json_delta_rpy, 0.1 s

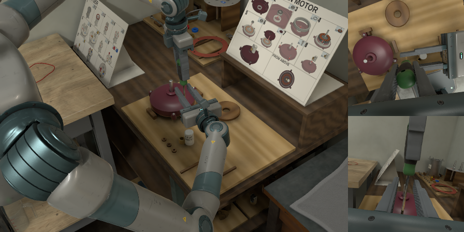R 618 170 203, 17 99 0, 99 -17 0, 34. L 620 167 273, 4 -1 -100, -18 -98 1, 33. Base. Camera 50 -782 1055, 36 66 -66, 84 -54 -8

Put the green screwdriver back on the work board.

{"right": {"grip": 0.00}, "left": {"grip": 0.00}}
